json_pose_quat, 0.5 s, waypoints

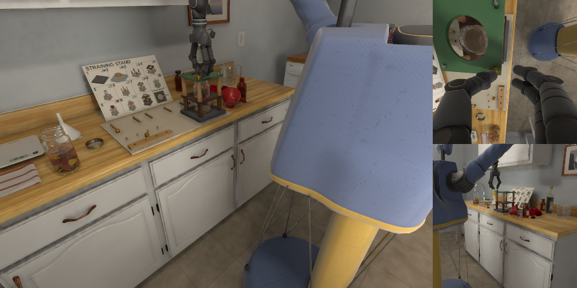R 597 -63 1180, 4 -2 -100, -96 26 -4, 30, tips 0 -27 176, 15 26 178, -15 26 178. Base. Camera -36 776 1426, 48 -71 -52, -84 -54 -2
{"arm": {"position": [0.597, -0.063, 1.180], "rotation": [0.009, -0.606, 0.795, -0.018], "gripper": 0.030, "thumb": [0.000, -0.027, 0.176], "index": [0.015, 0.026, 0.178], "middle": [-0.015, 0.026, 0.178]}, "base": [0.000, 0.000, 0.000]}

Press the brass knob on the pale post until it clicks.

{"arm": {"position": [0.592, -0.062, 1.178], "rotation": [0.013, -0.606, 0.795, -0.025]}}
